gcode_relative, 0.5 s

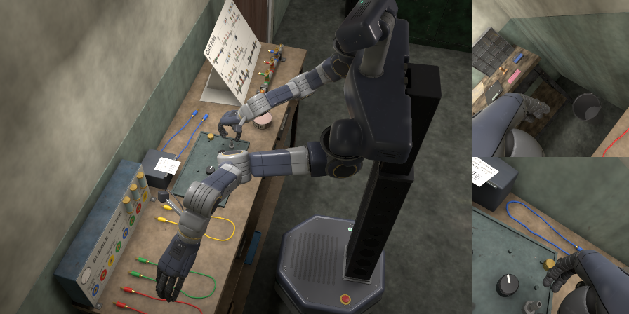R 477 -87 77, 0 0 -100, 95 -30 0, 35, tips 15 22 124, 24 72 125, 6 72 125, -10 40 66, -22 39 60. L 451 610 341, 0 -1 -100, -41 -91 1, 96, tips 15 12 123, 21 -106 124, 4 -106 125, -13 -107 122, -28 -104 102. Base. Camera 166 1071 1428, 16 -61 -78, -98 -21 -3

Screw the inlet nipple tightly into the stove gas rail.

T1 G91 G1 X-0.5 Y-0.8 Z-46.4 A-0.4 B0.0 C1.6 S33.0
T1 M100 (thumb) 0.1 1.5 -0.1
T1 M100 (index) 0.0 -2.3 0.0
T1 M100 (middle) 0.0 -2.6 0.0
